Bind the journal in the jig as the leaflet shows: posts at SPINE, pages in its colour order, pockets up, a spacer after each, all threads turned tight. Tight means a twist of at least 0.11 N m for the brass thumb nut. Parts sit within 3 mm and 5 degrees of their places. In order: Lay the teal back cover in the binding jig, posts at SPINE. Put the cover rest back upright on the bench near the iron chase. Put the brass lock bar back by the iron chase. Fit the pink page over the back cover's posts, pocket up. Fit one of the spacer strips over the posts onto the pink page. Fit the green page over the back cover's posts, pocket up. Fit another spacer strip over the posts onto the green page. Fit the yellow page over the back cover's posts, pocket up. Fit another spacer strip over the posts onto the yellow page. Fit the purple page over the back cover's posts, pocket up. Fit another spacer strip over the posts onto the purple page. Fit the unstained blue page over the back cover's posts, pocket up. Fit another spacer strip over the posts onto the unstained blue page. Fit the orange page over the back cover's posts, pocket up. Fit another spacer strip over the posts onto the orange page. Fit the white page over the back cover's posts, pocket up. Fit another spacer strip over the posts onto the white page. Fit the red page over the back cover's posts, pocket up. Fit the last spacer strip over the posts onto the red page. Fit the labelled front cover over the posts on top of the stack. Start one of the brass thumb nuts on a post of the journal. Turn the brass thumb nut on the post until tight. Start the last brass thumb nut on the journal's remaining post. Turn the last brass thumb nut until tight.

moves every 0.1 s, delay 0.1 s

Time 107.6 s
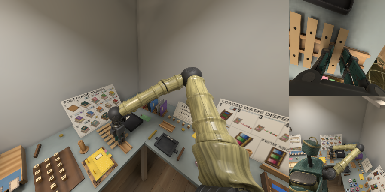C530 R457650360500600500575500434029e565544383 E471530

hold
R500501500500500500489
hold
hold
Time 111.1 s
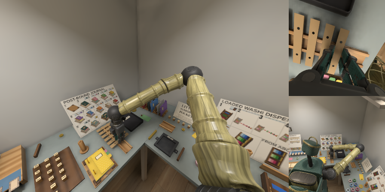C530 R456646359500600500578500437023e565541382 E471530

R479461469498463495500e472482498
R472467459497457496500e460485499
R470474454496454498500e457489499
R471477454497453500500e459494499
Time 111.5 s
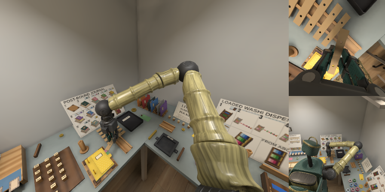C530 R447630345506600498599493488023e550534381 E471530

R472483455498454502500e462500500
R474490458499455504500e465503500
R479501466500459505500e473507501
R484510475500465505500e479512503
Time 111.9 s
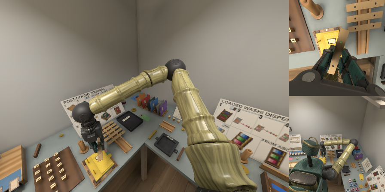C530 R435624327504600500584497554023e535535381 E471530

R491517486500477504500e487515504
R496518495500489502500e494512504
R499511498
R500504499500499500500
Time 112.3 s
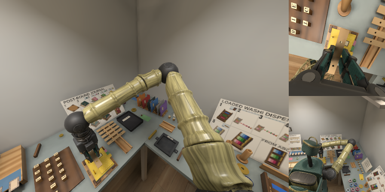C530 R432630322500600500565500576023e531539382 E471530

hold
R501500500
hold
hold
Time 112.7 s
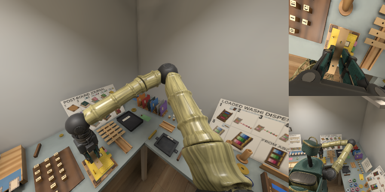C530 R432631322500600500565500576023e531539382 E471530

R495502495
R490505490500501500500
R488510487
R489514489e482508500
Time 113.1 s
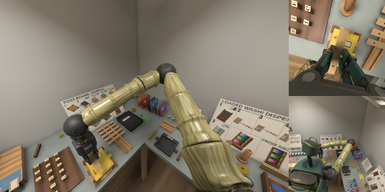C530 R429632319500600500566500575023e525540382 E471530

R494515494e488510501
R498514498e494509502
R500517499e495510502
R500522500e495512503
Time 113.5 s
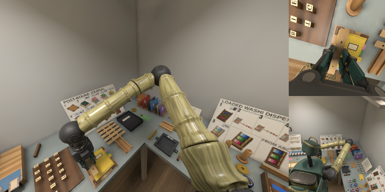C530 R427639317500600500566500575023e521544382 E471530

R500523500e494512502
R500518500e496510502
R500509500
R500503500
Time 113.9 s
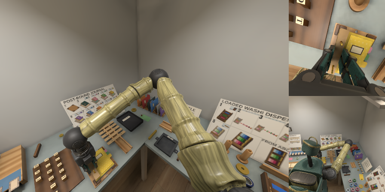C530 R427648317500600500566500575023e519548383 E471530

hold
hold
R500500500500500500510
R500500500500500500505
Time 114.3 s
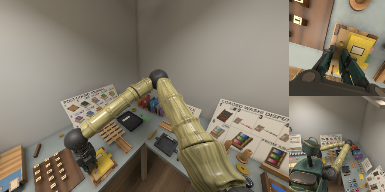C530 R427648317500600500566500575024e519548383 E471530

hold
R500500500
R500498500
R500491500
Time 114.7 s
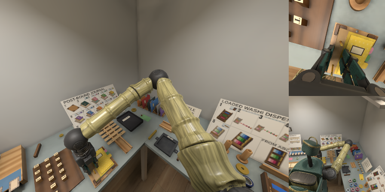C530 R427647317500600500566500575028e519548383 E471530

R501482500500501500500
R504471504500504499500e511484497
R509463511500507499500e521481497
R521466525501511498500e538482500
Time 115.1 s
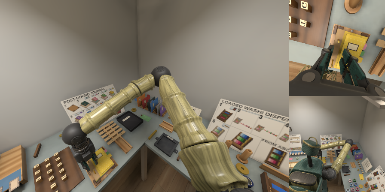C530 R429636319501600500570499572028e525541382 E471530

R533474539501515497500e551487501
R540483547500516496500e558493501
R542488551500516496500e561498500
R544491552501516496500e562501498
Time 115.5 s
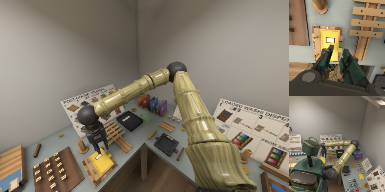C530 R445627338505600500584496554028e549538383 E471530

R545492552502515496500e559501495
R546493552501515496500e556502492
R545492552501515497500e555504490
R545492552501514497500e552507489
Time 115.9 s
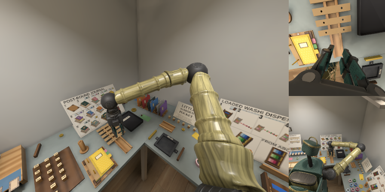C530 R464624360509600500594492534028e575539380 E471530

R545492552502514497500e548508488
R545492552502514497500e544508487
R546491552501515497500e541508486
R546490551501515497500e537507486
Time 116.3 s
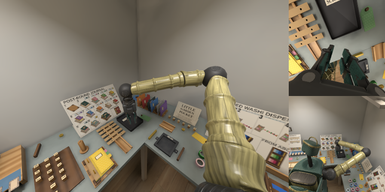C530 R483620382512599498598489513028e595543374 E471530

R546489551501514497500e533508487
R545489550501514497500e530507487
R545489550501515497500e526507488
R546488550501515497500e522506489
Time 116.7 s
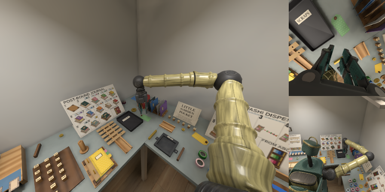C530 R503615404514599496599486492028e609546368 E471530

R547487550501515498500e519505490
R547488549501516498500e516505491
R547488549501516497500e512504493
R548489549501517497500e507502496
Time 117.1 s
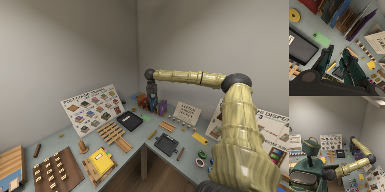C530 R523609425515599492594484469028e616549364 E471530

R546493546501517498500e506503497
R541503537501517498500e505505498
R533513526501516497500e503507500
R520518514501510497500
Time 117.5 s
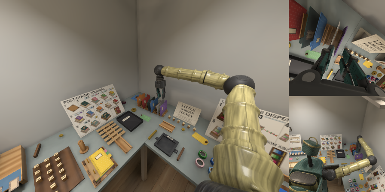C530 R540610441515598489583482447028e618551363 E471530

R508518503501504498500
R502511499
R500503499
hold
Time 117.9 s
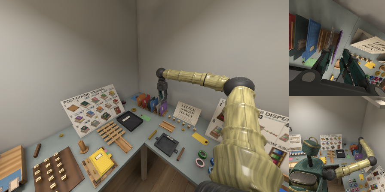C530 R543615442516598489581481444028e619552363 E471530

hold
R501506499500500500488
R502513498
R503523497
R504528496
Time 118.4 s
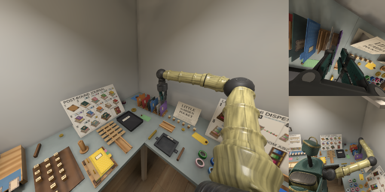C530 R543619442516598489581481444016e619554363 E471530

R504525496
R502516497e504508499
R501508498e502506500
Re501503500
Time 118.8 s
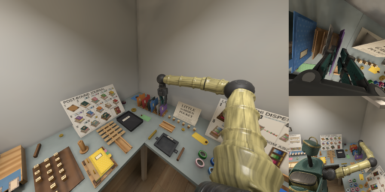C530 R545629440516598489580480444016e621557363 E471530

hold
hold
R499499499500500500483
hold
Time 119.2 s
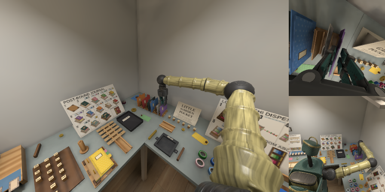C530 R545629440516598489581481444016e621557363 E471530

hold
hold
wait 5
R499499500
hold
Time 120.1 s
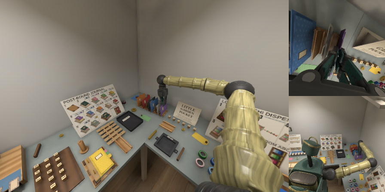C530 R545629440516598489581481444004e621557363 E471530

hold
hold
R498490500
R496479501
R494463503
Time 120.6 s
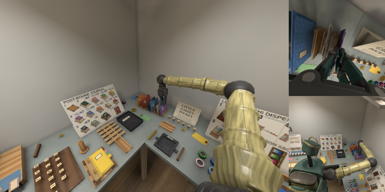C530 R544627441516598489581481444004e620556363 E471530

R491449505e491484502
R490441506e488481503
R489442505499501499500e485479504
R485451498498506499500e484480505
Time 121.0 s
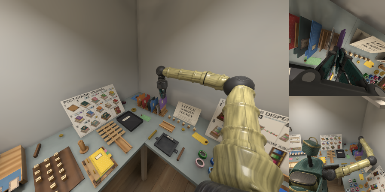C530 R541605443515598489580481444004e616548364 E471530

R479466487497512498500
R468482472496516497500e486479501
R460495458496520498500e488480500
R455503450496521499500
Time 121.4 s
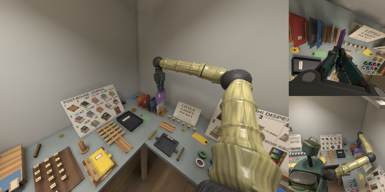C530 R530593435516597482568476431004e610539364 E471530

R454508448495520500500
R454511447494520501500
R454512447492520502500e494500504
R454512446491519503500e493502505
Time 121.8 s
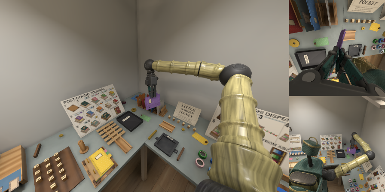C530 R511596413510596472544471415004e607536365 E471530

R454512447490518504500e493502505
R454511447489518504500e493503505
R455511447488518505500
R455511447486518505500
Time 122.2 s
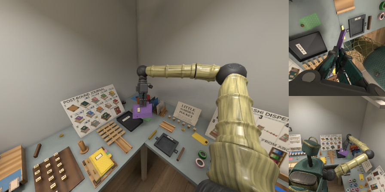C530 R491601391497591458522460411004e603537368 E471530

R454511446484519505500e492507507
R453510447483519506500e493511508
R454510447481518506500e493514509
R454510447479519506500e492517510
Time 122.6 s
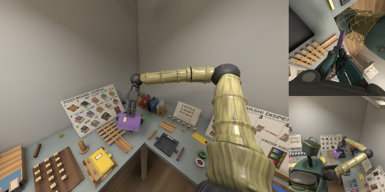C530 R472606368478579442502441419004e598539371 E471530

R454511448477519506500e491522512
R454514448474520506500e489530514
R457517451472521505500e491537514
R464526459472521504500e493547514
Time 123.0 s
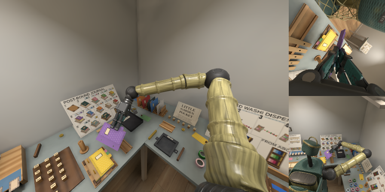C530 R452611345456554428487417446004e593550377 E471530

R472533470475519503500e495545512
R485531484484513502500e495529507
R495524494493506501500e497515503
R499513498e498507502
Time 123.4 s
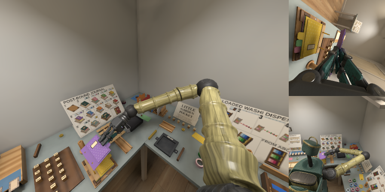C530 R442623334439531427480405476004e590562380 E471530

R500505499500501500500e500501500
Re501499499
R499500499
R499500499
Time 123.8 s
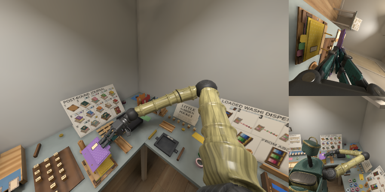C530 R442625334438531428480405477004e590562381 E471530

R499506498
R499512497499499499500
R498516497498499499500
R498518497
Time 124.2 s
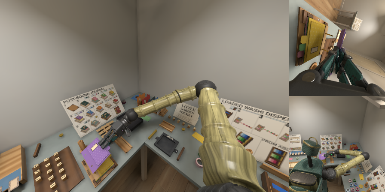C530 R442628333439530427480405477004e588565382 E471530

R499516498
R500513499
R500515500
R500518500
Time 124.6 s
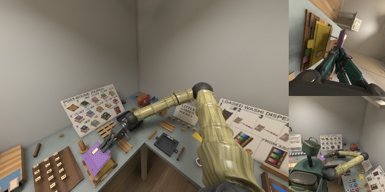C530 R442635333439530427480405478004e586569383 E471530

R500518499
R500515499
R500509500
hold
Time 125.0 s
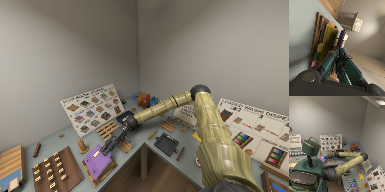C530 R442642333439530427480405478004e585572383 E471530

hold
R499499499
hold
hold
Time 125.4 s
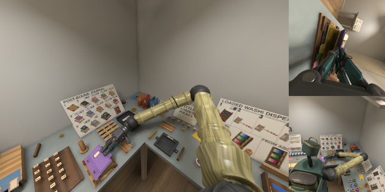C530 R442642333439530427480405478004e585572383 E471530

R500500500
R500500500500500500523
hold
hold
hold
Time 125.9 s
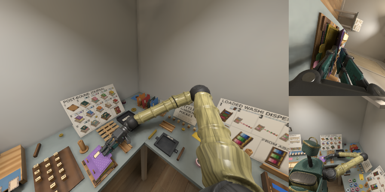C530 R442642333439530427480405478029e585572383 E471530

hold
hold
R502500503
R507500509
R513499515500499500500
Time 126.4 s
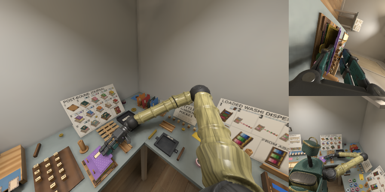C530 R442642334439530427480405478029e587572383 E471530

R518499519501497500500
R521493523504488501500e503493498
R522483524507473502500e485482504
R521475525510462504500e466475509
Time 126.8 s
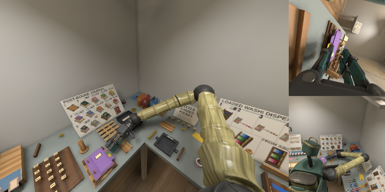C530 R450640343448532421484405472029e587568382 E471530

R517471525513457507500e453476511
R513471525517457511500
R507476524523459515500
R500483521528465516500
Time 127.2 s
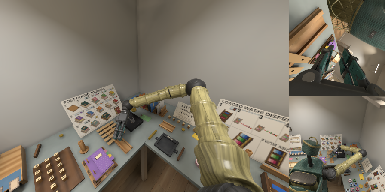C530 R458629354494547412520414452029e571558385 E471530

R493490519533471517500e483468496
R488498517537476516500e490469494
R484506516541481515500e493464491
R482514513543485513500e491463490
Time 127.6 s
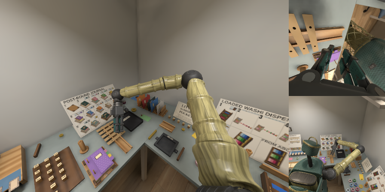C530 R455627362508584446559453435029e566544383 E471530

R482522510543487510500e485466491
R486524506533490507500
R493522502518494504500
R498516501508497502500
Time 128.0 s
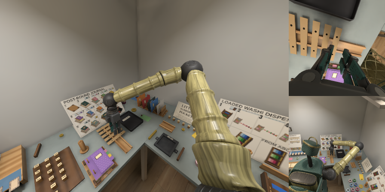C530 R449636367501600496574496433029e560534381 E471530

R499507500
R499501499
hold
hold
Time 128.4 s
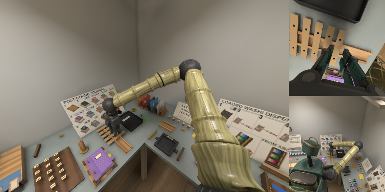C530 R449639366500600500575500434029e559534381 E471530

hold
hold
R500500500
hold
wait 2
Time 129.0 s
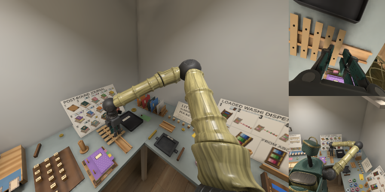C530 R449639367500600500575500434029e559534381 E471530

R500507499
R500514499
R500520500e494510504
R500522500e495513505
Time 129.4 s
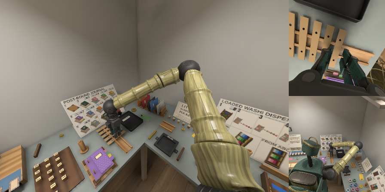C530 R449645366500600500575500434029e557536382 E471530

R500519500
R500513500
R500507499
R500502499
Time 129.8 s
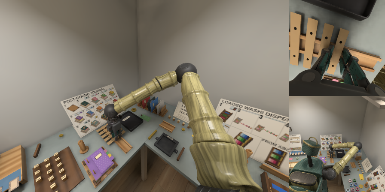C530 R449650367500600500575500434029e556539383 E471530

hold
hold
R500502499500500501489
hold
hold
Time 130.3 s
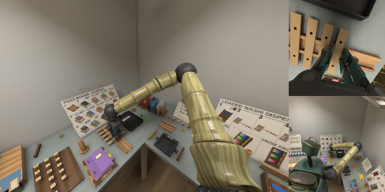C530 R449650366500600500575500434024e556539383 E471530

R499502500
hold
R499502500500500500494
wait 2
R500494500
R499483498499498500500e505495498
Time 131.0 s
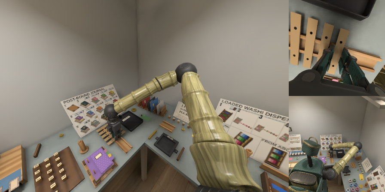C530 R449650366500600500575500434023e556538382 E471530

R496469489498487498500e502491497
R492461478497474496500e491485495
R485461463495463495500e479485496
R485472463495468496500e477491498
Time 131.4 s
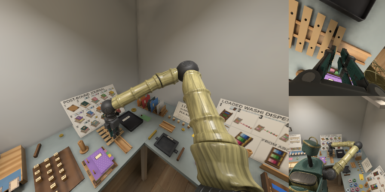C530 R447637360503600497590496456017e553533381 E471530

R493488480497483497500
hold
R501501500
hold
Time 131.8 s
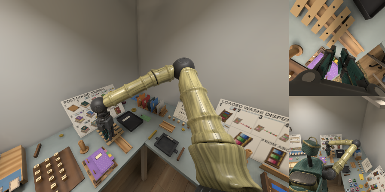C530 R444632353508600495597491478017e550532380 E471530

R499500499500500500511
R499501501502502500500
R498504502505506499500
R495509502511511497500
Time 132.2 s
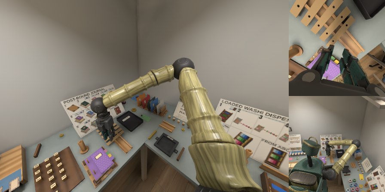C530 R444632353508600496597492475028e548531380 E471530

R492513503516517496500
R490515503518519496500e456481489
R491516504519519496500e453485489
R494512504515516497500
